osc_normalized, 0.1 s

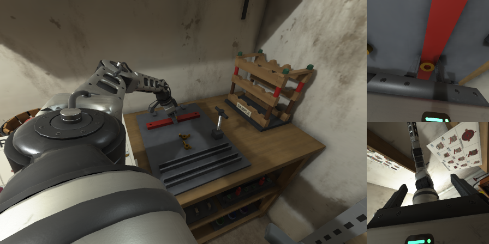R 169 61 273, -25 96 11, -51 -3 -86, 110. L 401 654 27, 29 -5 -96, 18 98 0, 36. Base. Head 57 38. Camera 88 74 522, 43 66 -61, 84 -54 0

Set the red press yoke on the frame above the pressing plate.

[0.000, 0.000, 0.000, 0.000, 0.000, 0.000, -1.00, -0.044, 0.002, 0.083, 0.038, 0.012, -0.084, 0.99, 0.000, 0.000, 0.000, 0.000, 0.000]
